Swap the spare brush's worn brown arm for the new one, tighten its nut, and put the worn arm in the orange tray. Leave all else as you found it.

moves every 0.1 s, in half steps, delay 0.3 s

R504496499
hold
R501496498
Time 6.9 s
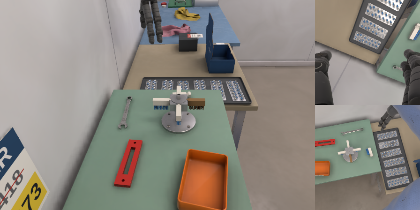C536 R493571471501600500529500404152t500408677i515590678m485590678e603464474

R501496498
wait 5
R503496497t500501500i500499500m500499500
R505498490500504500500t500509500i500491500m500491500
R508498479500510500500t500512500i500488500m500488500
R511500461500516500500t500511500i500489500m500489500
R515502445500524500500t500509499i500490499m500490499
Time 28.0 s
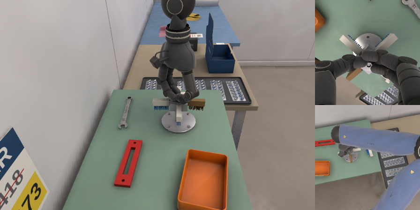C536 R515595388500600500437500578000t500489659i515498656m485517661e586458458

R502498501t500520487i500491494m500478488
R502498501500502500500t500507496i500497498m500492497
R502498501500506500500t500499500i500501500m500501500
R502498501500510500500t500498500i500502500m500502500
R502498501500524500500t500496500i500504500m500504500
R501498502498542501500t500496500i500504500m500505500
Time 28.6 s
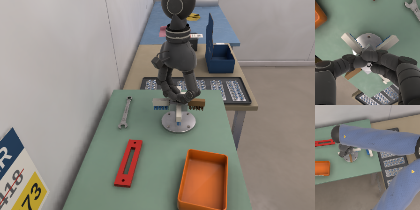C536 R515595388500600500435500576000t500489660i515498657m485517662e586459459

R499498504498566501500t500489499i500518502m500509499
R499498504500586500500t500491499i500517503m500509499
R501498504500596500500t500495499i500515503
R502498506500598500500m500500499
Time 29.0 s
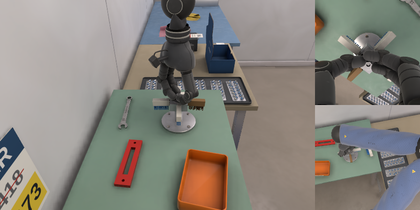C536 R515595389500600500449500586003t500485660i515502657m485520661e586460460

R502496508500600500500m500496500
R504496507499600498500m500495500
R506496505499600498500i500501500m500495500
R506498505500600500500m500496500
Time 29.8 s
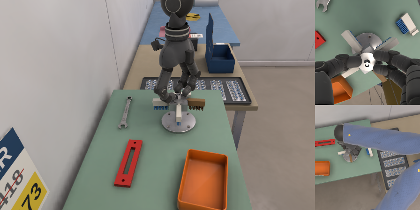C536 R515595392500600500576500565021t500478659i515520660m485522660e585468467

R510498499499600498500e494524516
R510498499502598499500e494522516
R510498497500596500500
R509496495500596500500
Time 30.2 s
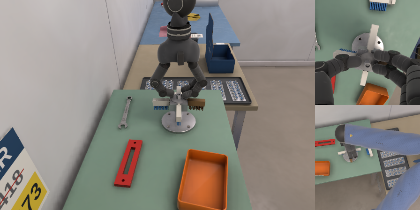C536 R516595392500600499600500506021t500478659i515520660m485521660e585471470

R508496493499596498500
R506496492499596498500
R506498492500596500500
R506498492500596500500
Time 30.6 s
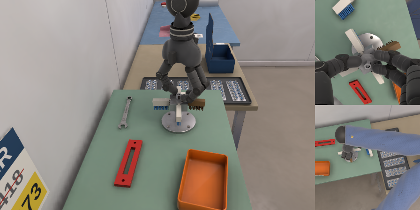C536 R518595392499600500574500433021t500478659i515520660m485521660e585474472

R504498493500596500500
R504498493499596498500e490518507
R502496491499596498500
R500496492500596500500
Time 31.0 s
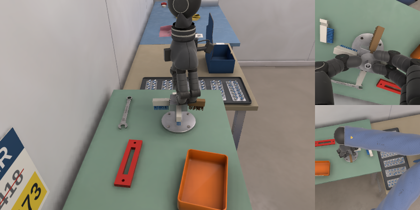C536 R518595391499600500513500401020t500478659i515520660m485521660e584476473

R499496490500596500500
R500498492500596500500
R498498494500592500500
R496496495500582500500e492518509
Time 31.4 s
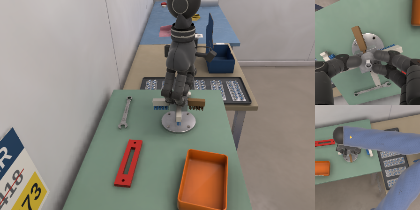C536 R518595390500600500446500416020t500478659i515520660m485521660e582477473

R497496497498564501500
R499498498498534501500
R503498497500512500500
hold
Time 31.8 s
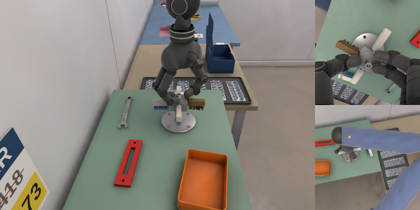C536 R517595388500600500406500466020t500478659i515520660m485521660e580479473

hold
R502498499500498500500t500504500i500495500m500495500
hold
Rt500504500i500495500m500495500
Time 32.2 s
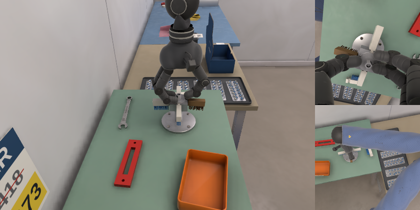C536 R517595388500600500402500482020t500478659i515520660m485521660e580479473

Rt500504500i500495500m500495500
Ri500495500m500500499
Rt500504500i500495500m500501500
Rt500504500i500495500
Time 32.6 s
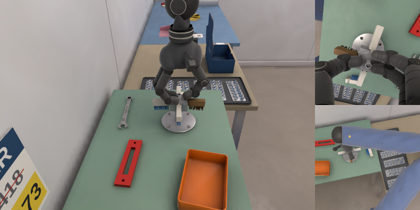C536 R517595388500600500402500481013t500481659i515516660m485517660e580480473

Rt500504500i500495500
Rt500504500
R501498498500498500500t500499500i500499500m500499500
R504498499500484500500t500508494i500494496m500492496
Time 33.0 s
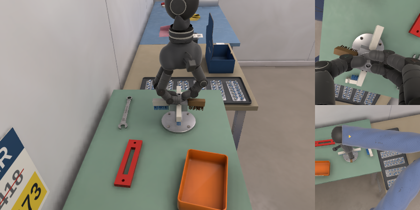C536 R517595388500600500402500481006t500485659i515511660m485517660e580480473

R504498499500468500500t500516487i500487491m500484491
R506498500501444502500t500523482i500482487m500479487
R507496502501424502500i500487491
R505496503500410500500t500524483i500488493m500477487e512482497
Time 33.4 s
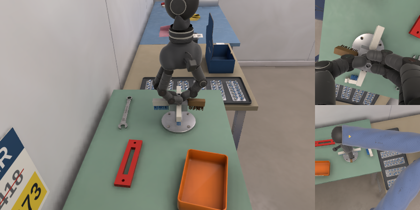C536 R517595388500600500402500479003t500487659i515507660m485517660e580479473

R506496505500404500500t500524482m500476486
R506496505501402502500i500488492
R504498505501400502500t500524481i500488491m500474485
R503498503502402499500
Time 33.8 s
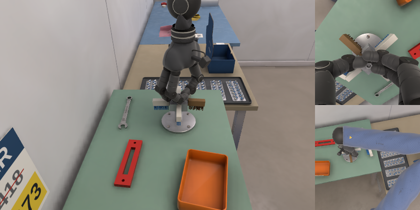C536 R518595389500600500426500432000t500489658i515499656m485517660e582477473

R501498504502400499500
R501498504502400501500
R501498504501402502500e504498501
R501498502501402502500
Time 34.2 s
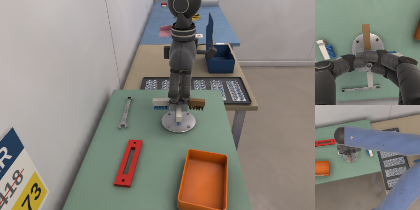C536 R518595391500600500488500401000t500489658i515499656m485518661e584474472

R499498502500400500500
R498496501502402501500
R500496500502400501500
R499498498502400501500e498494494
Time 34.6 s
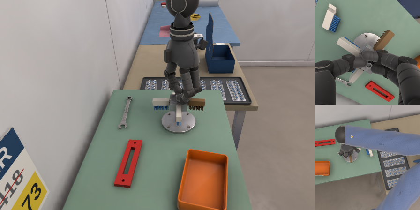C536 R517595392500600499557500418000t500489658i515499656m485518661e586472471

R499498498501400502500
R499498498501402502500
R499498498501402502500
R501498496502402501500
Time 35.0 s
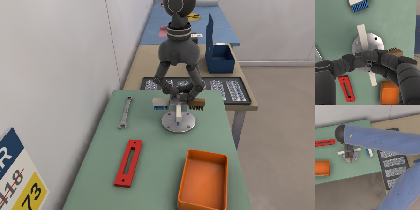C536 R516595392500600500594500467000t500489659i515498656m485517661e586469468

R501498496501400502500
R503498495501400502500
R503498495501398502500
R505496494501396502500
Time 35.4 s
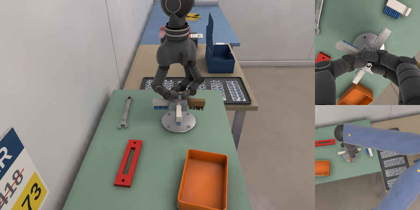C536 R514595392500600500589500545000t500489659i515498656m485517661e586466465

R505496494500396500500
R507498494500396500500
R507498494501396502500
R507496496501400502500e499496496
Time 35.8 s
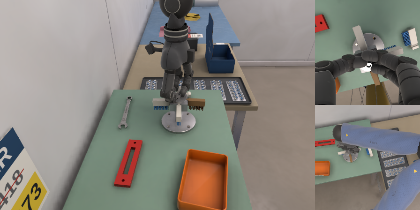C536 R514595390500600500536500593000t500489659i515498657m485517661e586461461

R508496498501410502500e497510509
R508498498500428500500e498510509
R506498500500458500500
hold
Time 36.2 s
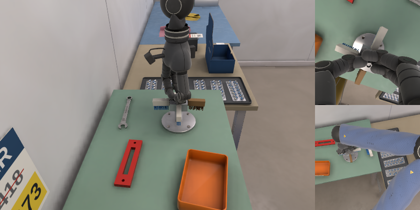C536 R514595389500600500472500596000t500489659i515498657m485517661e586458457

R502498501500498500500
hold
Rt500519487i500490493m500479489
R502496501t500507496i500497498m500492497
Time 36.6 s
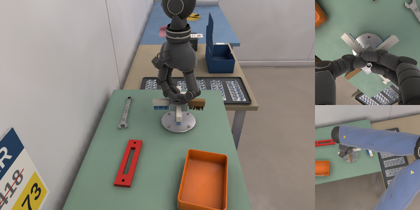C536 R515595388500600500434500575000t500489659i515498657m485517661e586458458

R502496501500502500500t500499500i500501500m500501500
R502496501500506500500t500498500i500502500m500502500
R502496501500512500500t500497500i500503500m500504500
R502496501500526500500t500496500i500504500m500505500
R501498502500542500500t500490500i500518502m500509500
R499498502500566500500t500491499i500518502m500505499
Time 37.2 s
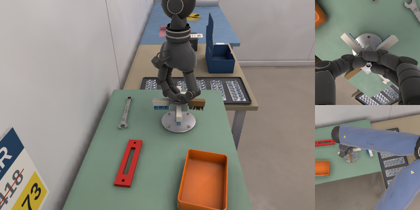C536 R515595388500600500435500576000t500487659i515500657m485517661e586458458

R499498504499586498500t500495499i500515502m500500499
R499498504499596498500m500496499
R502496506500598500500i500503501
R504496505500600500500
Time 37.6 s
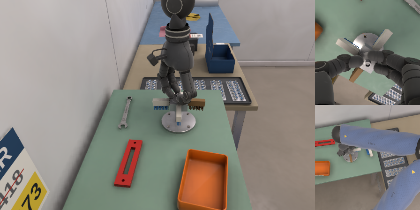C536 R514595389500600500461500592018t500479659i515513658m485525661e586460459

R504498505500600500500
R504498507500602500500
R506496505500600500500
R507496504500600500500
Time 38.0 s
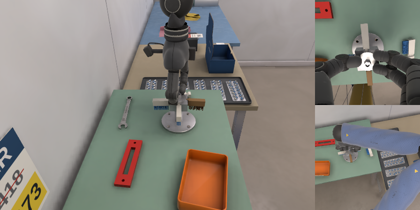C536 R514595390500600500530500595020t500478658i515520660m485521660e586463463

R509498502500600500500
R509498502499600498500e494526521
R511498501499600498500e493526519
R510498499499600498500e494522516
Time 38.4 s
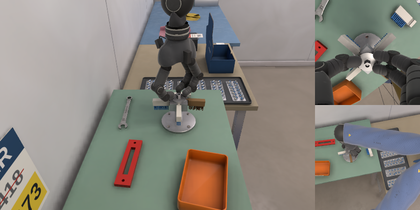C536 R515595392500600500586501550020t500478658i515520660m485521660e586467467

R510498497502598499500e495518512
R510496497502596499500
R509496495500596500500
R509496495500596500500
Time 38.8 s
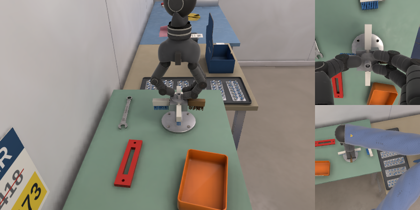C536 R516595392500600499599500488020t500478658i515520660m485521660e585471470

R507498494499596498500
R506496492499596498500
R505496490500596500500
R505498490500596500500
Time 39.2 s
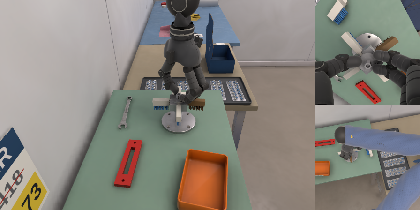C536 R518595392500600500562500421020t500478658i515520660m485521660e585474472

R503498491500596500500
R502498491500596500500
R500496492500596500500e488520510
R500496492498598501500e488522510
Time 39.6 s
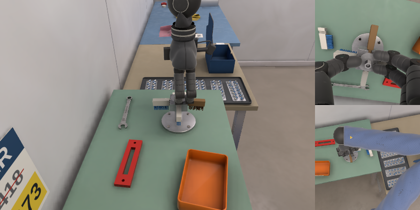C536 R518595390500600500496500400020t500478658i515520660m485521660e584475472

R498498492498598501500e490518507
R498498494499592498500e490512503
R498496494499582498500
R496496495500564500500
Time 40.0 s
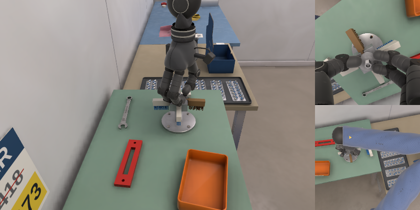C536 R518595389500600500432500426020t500478658i515520660m485521660e582477473

R499498498500536500500
hold
hold
R503496497
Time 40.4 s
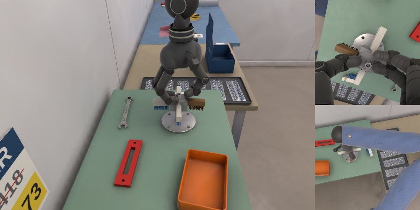C536 R517595388500600500403500476020t500478658i515520660m485521660e580478472

hold
Rt500502500i500499500m500498500
Rt500505500i500495500m500495500
R502498499
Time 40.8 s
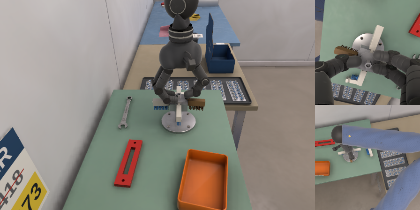C536 R517595388500600500402500481020t500478658i515520660m485521660e580478473

R502498499501500502500t500504500i500495500m500495500
Rt500503500i500495500m500495500
Rt500503500i500495500m500499500
Rt500503500i500495500m500501500
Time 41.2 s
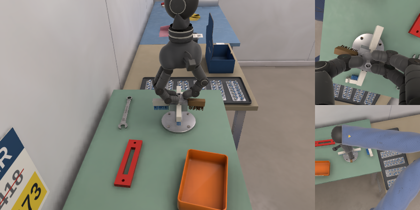C536 R517595388500600500402500481012t500482658i515516660m485517660e580478472

R503498497t500504500i500495500
Rt500504500i500496500
Rt500504500i500497500
Rt500505496i500496497m500494497
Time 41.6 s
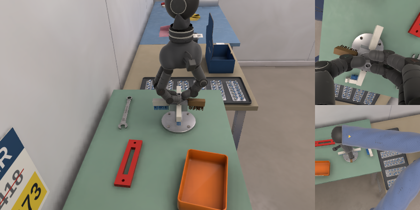C536 R517595388500600500402500481006t500485659i515510660m485516661e580478473

R502498499500488500500t500513490i500490493m500486493
R502498499500474500500t500521483i500484488m500479488
R504496501500452500500t500522482i500485490m500478487
R505496503501428502500t500523482i500488493m500476487
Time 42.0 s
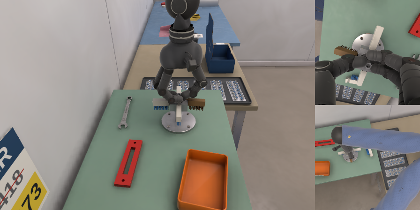C536 R517595388500600500402500480001t500488659i515506658m485517660e580478473

R506496505501412502500t500523482i500488493e513486496
R506496505500404500500t500524482
R504496505502402499500i500488492m500475486
R502496506501400502500t500524481m500474485
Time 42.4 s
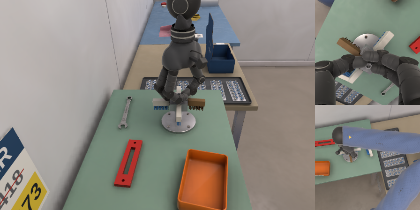C536 R518595389499600500418499443000t500488658i515499655m485517660e581478473

R502496506501398502500
R500496506500398500500
R499496504502400501500
R499496502502400501500
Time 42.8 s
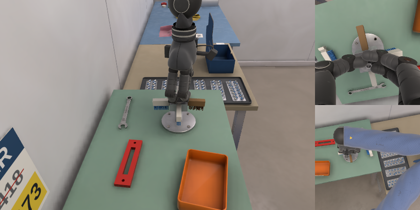C536 R518595390499600499474499403000t500489659i515498656m485517661e584474472

R497496503502402501500e501494496
R496496501502400501500
R496496501501398502500
R496496499501402502500
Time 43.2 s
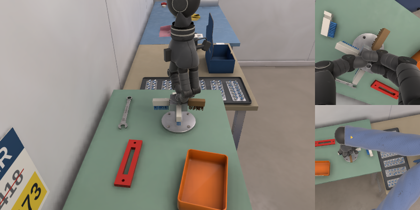C536 R518595392500600500536500407000t500489659i515498656m485517661e586472471

R496496499502402501500
R497496497502400501500
R497496497501400502500
R497496497501400502500
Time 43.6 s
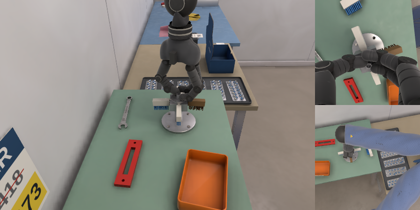C536 R516595393500600499592500461000t500489659i515498656m485517661e586469469

R498496494501400502500e497492488
R500496494502402501500
R500496494501400502500
R502496493501398502500
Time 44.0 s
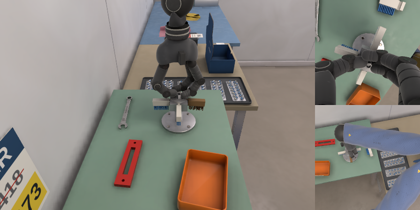C536 R515595392500600500595500532000t500489659i515498656m485517661e586465466

R502496493501396502500
R504496493501396502500
R506496492501396502500
R507496494501396502500t500525481i500488491m500473484
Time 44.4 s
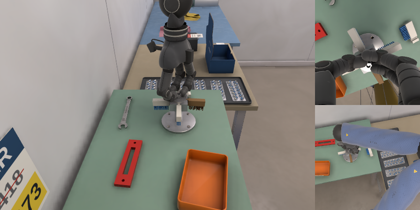C536 R514595391500600500557500582000t500489659i515498656m485517661e586462461

R508496493500396500500e501494496
R509496495500406500500e494520521
R508498498498422501500e487544541
R506498500498450501500e491536534
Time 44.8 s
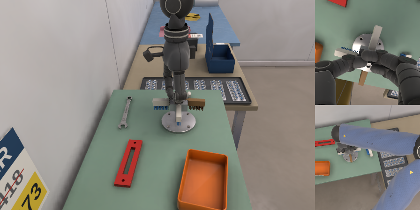C536 R514595389500600501477499597000t500489659i515498657m485517661e587457457

R504498501500478500500
R504498501
hold
Rt500523482m500475485
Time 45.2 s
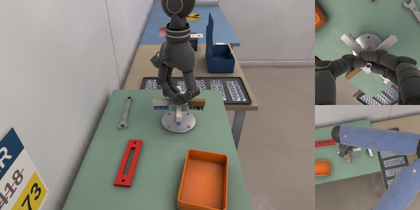C536 R515595388500600500435500576000t500489659i515498657m485517662e585461461

Rt500511493i500495496m500488494
R504498501500502500500t500499500i500501500m500500501
R504496501500504500500t500498500i500502500m500502500
R502496501500508500500t500497500i500503500m500504500
R502498501498520501500t500496500i500504500m500505500
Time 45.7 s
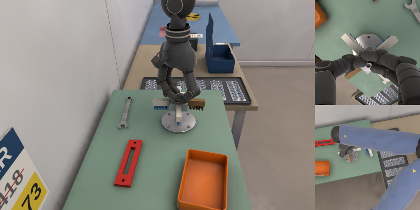C536 R515595388500600500434500575000t500489660i515498657m485517662e585461460

R501498502498536501500t500491499i500516501m500509499
R501498502500558500500t500489499i500518502m500507499
R499498502500582500500t500494499i500515502m500505499
R499496504500594500500i500509502m500500499
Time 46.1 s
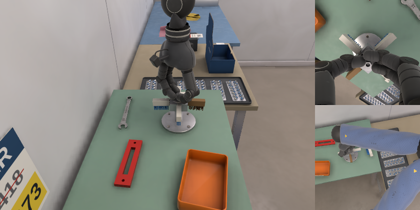C536 R515594389500600500443500582004t500485660i515502657m485520662e585462461

R500496506500600500500e494528523
R502496506500600500500t500501500m500497500
R504498507500600500500m500495500
R506496505500600500500
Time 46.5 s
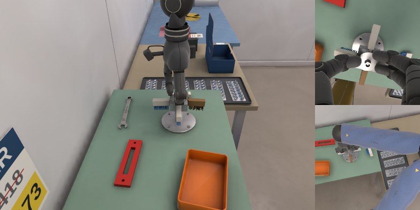C536 R514594390500600500498500600023t500477659i515519659m485526660e585464464

R507498504499600498500
R507498504499600498500
R507498504500600500500
R509496503500600500500
